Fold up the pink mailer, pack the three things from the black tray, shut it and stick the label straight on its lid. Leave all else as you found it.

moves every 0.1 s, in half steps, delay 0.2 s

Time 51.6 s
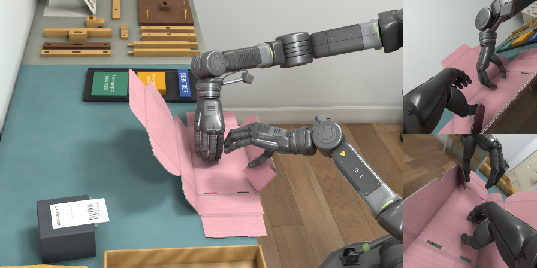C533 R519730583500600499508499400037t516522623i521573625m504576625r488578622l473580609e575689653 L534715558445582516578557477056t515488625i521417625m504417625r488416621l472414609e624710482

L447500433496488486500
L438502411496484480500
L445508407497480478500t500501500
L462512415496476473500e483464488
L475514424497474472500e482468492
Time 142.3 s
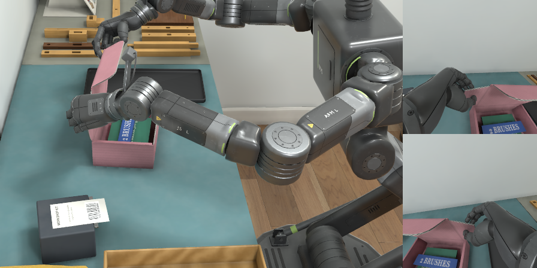C533 R445690634486567427402500519016t515532624i524564625m506563625r490540566l479539560e533686712 L444690559487567573599500517015t515467623i521437625m504437625r488436621l473433609e547670498

Rt499500501i500497501m500497501r500500501l500500501 Lt501492498i500503499m500502499l500505500
Rt499499502m500498502l500500501 Lt500498501i500504500m500505500
Rt500503500i500495500m500496500 Li500502501m500504501r500504500l500504500
Rt500504500i500494500m500495500 Lt499501502i500502501m500503501r500504500l500504500
Rt500505500i500494500m500495500 Lt500497500i500504500m500505500r500505500l500504500
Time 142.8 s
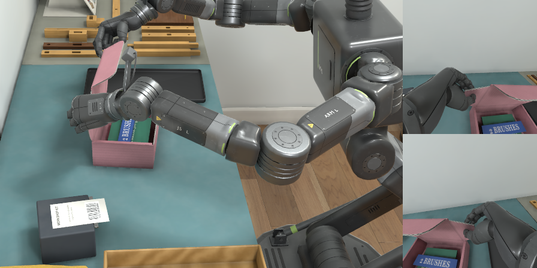C533 R445690634486567427402500519008t515536624i524559626m506559625r490540566l479539560e533687712 L444690559487567573599500517010t515465624i521439625m504440625r488440621l473439609e547670498

Ri500494500m500495500 Lt500495500i500505500m500505500r500499500l500504500
Rt500500499i500497500m500499500 Lt500495500i500505500m500505500l500505500
Rt501508497i499496498m499496497r500500499l500500499 Lt500496500i500505500m500505500
Rt502517493i498493496m499492495r500500497l501500497 Lt500501500i500506500m500501500l500503500
Rt503523490i498491495m499490494 Lt500492497i500503499m500503498r500501500l500503500
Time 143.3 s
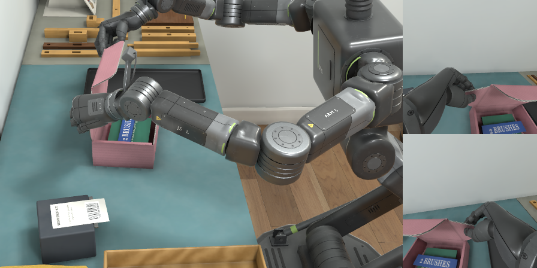C533 R445690634486567427402500519000t515538624i524552626m506555625r490540566l479539559e533686712 L444689559487567573599501517001t515461625i521445626m504445626r488441622l473446609e547670498

Rt503521491r500500497l501501497 Lt501483494i499506497m500505497r500502499
Rr500500497 Lt502475489i499509494m500507496r500503499
Rr500500497l500500498 Lt503477490i499510495
R504496499500504500500r500500497l500500498 L504498499500496500500t503478491i500511495m501509496l500501500
R514500496500518500500 L514500503500482500500t503479491
